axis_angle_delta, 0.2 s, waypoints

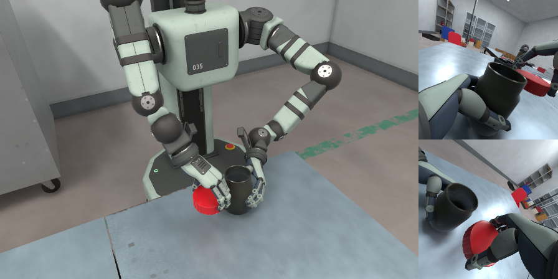R 500 -176 103, -2 2 -100, 85 52 0, 77, tips 13 -7 104, 18 83 105, 3 83 105, -11 79 102. L 473 -86 48, 19 -92 -34, -98 -20 1, 76, tips 12 7 104, 17 -81 105, 3 -81 105, -10 -81 102. Camera 1001 -391 650, -75 33 -57, 43 90 -4

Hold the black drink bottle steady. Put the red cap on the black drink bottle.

right position: -0.2 1.0 4.6; rotation: 0.11 0.12 0.99 9.1; gripper: 6.2; thumb: -0.1 1.2 0.2; index: 0.0 -0.8 0.1; middle: 0.0 -0.3 0.0; ring: 0.0 -0.3 0.1
left position: 0.0 0.0 0.0; rotation: -0.11 0.97 0.23 0.1; gripper: 6.1; thumb: 0.0 -1.6 0.3; index: 0.0 1.0 0.1; middle: 0.0 0.4 0.0; ring: 0.0 0.4 0.1
